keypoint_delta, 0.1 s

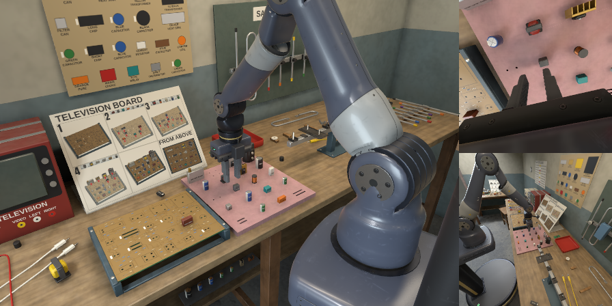R -12 501 798, -1 100 -1, 82 1 57, 28. Base. Camera 564, -2 47 88, 100 4 0

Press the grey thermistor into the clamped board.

R510514514502501502502500502 B500500500
